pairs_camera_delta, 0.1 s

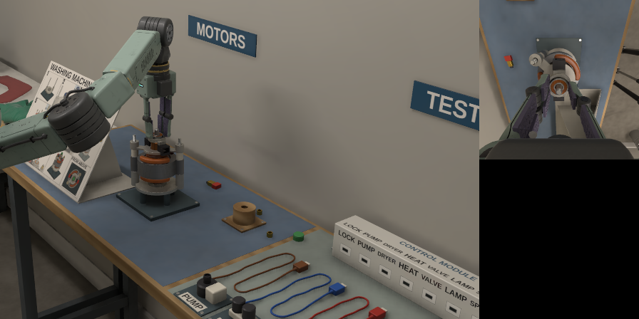R -207 -76 1694, -4 92 39, -77 22 -59, 30. Base. Camera 791, 4 -92 -38

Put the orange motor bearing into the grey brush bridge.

position x=+0 y=+2 z=+1 rotation rx=-0.1 ry=+0.0 rz=+0.0 grip=+10 | base forward=+0 left=+0 turn_left=+0.0
